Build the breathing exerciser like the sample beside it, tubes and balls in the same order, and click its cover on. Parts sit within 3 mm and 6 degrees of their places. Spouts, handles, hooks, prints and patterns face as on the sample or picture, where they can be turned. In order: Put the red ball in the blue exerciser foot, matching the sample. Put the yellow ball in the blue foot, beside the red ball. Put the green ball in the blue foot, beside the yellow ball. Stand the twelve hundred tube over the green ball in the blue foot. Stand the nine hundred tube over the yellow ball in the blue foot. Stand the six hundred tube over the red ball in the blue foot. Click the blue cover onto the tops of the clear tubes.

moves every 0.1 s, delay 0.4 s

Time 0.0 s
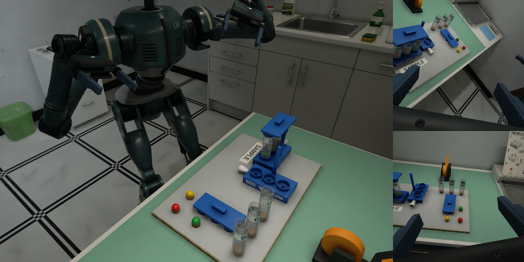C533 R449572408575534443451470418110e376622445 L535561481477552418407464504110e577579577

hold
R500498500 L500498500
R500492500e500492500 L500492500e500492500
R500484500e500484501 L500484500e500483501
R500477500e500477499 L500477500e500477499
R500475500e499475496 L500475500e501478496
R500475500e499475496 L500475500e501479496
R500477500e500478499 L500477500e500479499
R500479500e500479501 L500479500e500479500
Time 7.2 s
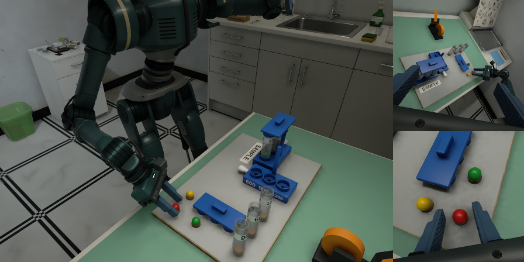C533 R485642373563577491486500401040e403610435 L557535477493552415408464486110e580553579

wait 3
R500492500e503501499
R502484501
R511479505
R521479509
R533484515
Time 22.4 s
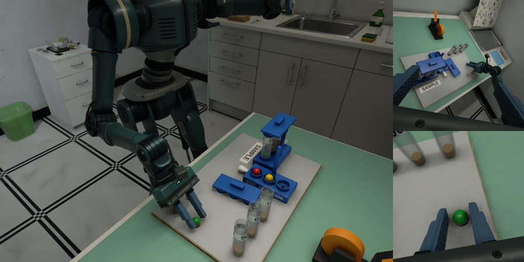C533 R499642361552575459438500421031e419615436 L557535477493552415408464486110e580553579

hold
R501492500
R502484501500499500500e504499497
R509478505500496500500
R519477510500492500500
R528480514500487500500
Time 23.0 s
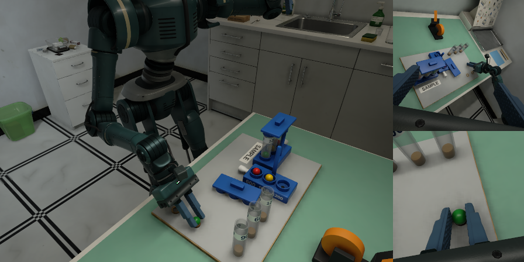C533 R498641361552575459438500421021e419615436 L557535477493552415408464486110e580553579

R534486518500483500500
R536490519500482499500
R537490519500481499500e519495487
R537490518500481499500e522494487
R537489518500481499500e524492486
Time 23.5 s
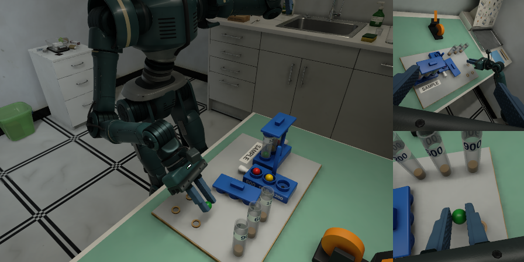C533 R508631365557575467450500413021e423614432 L557535477493552415408464486110e580553579

R537489518500481499500e525490485
R537490517500481499500e527488486
R538490516500481499500e530486487
R538490515500481500500e533484488
R537493515500482500500
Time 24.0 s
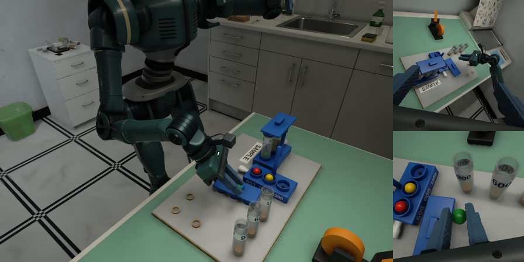C533 R527625375566574489483500401021e433610425 L557535477493552415408464486110e580553579

R538498515500482499500
R535507514500484499500
R532514512500487499500
R523516508500492500500
R513514504
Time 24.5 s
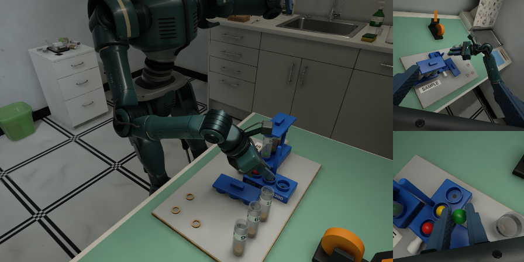C533 R547621384567574512517500401021e449603418 L557535477493552415408464486110e580553579

R504508501
R501503500
hold
hold
R499505499
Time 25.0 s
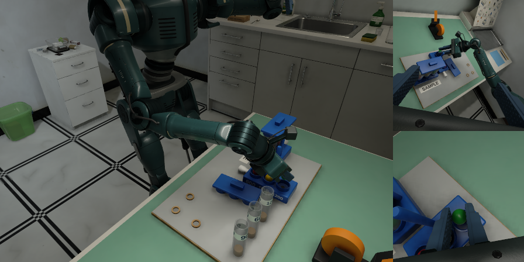C533 R560628388564573523533500406021e462596417 L557535477493552415408464486110e580553579

R499509499
R499510499
R500507500
R500507500
R500506500500500500519
hold
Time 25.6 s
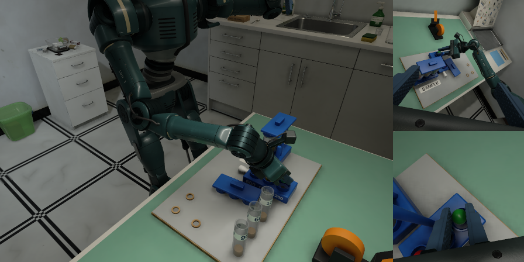C533 R559630388564573522533500406021e462596417 L557535477493552415408464486110e580553579

hold
hold
hold
hold
R500492500
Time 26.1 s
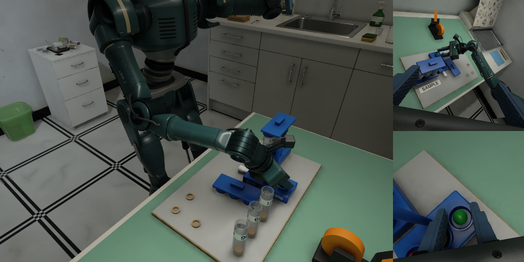C533 R559633388564573522533500406038e462597418 L557535477493552415408464486110e580553579

R499484499500503500500e499502501
R498479497500511500500
R496480497500519500500
R494481495500524500500
R493485495500526500500
R492487494500526500500e494513514
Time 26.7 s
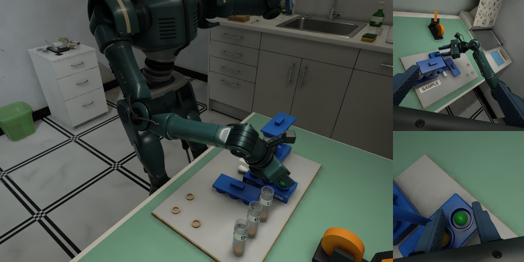C533 R559629387565573520529500404040e462597418 L557535477493552415408464486110e580553579

R491488493500526500500e494510509
R490489491501526500500e492504500
R489490490501526500500e491499493
R490491490500526500500e494496492
R491490490500526500500e493487480
